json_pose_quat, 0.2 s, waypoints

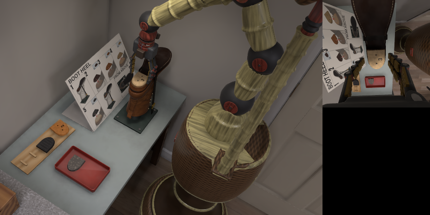R 446 -64 321, 0 1 -100, -99 10 0, 79. Camera 101 928 1372, 14 -63 -76, -90 -39 16
{"arm": {"position": [0.446, -0.064, 0.321], "rotation": [0.004, -0.669, 0.743, 0.003], "gripper": 0.079}}

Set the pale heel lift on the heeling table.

{"arm": {"position": [0.446, -0.065, 0.309], "rotation": [0.004, -0.669, 0.743, 0.002]}}
